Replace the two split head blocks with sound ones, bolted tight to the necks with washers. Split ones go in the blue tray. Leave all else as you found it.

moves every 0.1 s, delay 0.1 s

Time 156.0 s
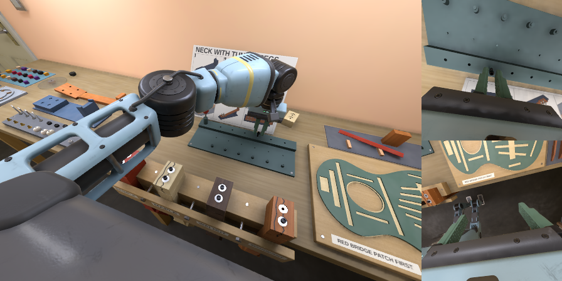C548 R602540242500600501594500465110e624506171 L547603353500600500407500536016e481543312 E520548

hold
hold
L500492499
L500484497500501500500
L498474487500507500500
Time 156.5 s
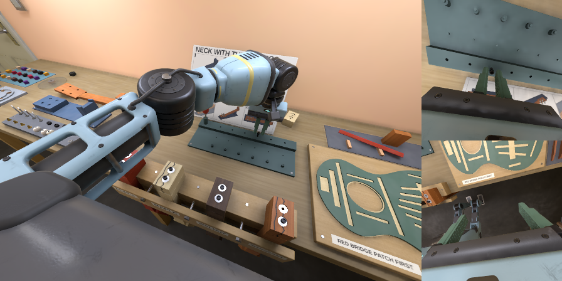C548 R602540242500600501594500465110e624506171 L547601353500600500407500536016e481542312 E520548

L497469474500513500500
L496466467500517500500e474474509
L496467463500519500500e479474506
L495471461500519500500
L495476459499519500500
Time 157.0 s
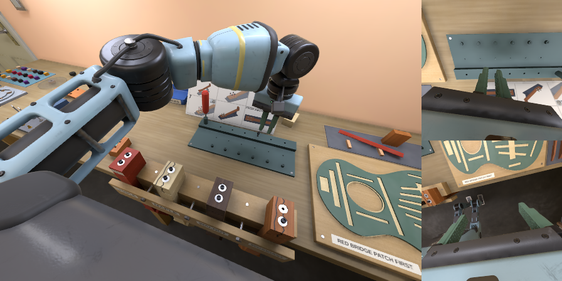C548 R602540242500600501594500465110e625506171 L545585337500600501420500560016e471531317 E520548

L495483456499519500500
L495487454499519500500e492488501
L495492452499519500500
L495495451500519500500
L495498450500519501500
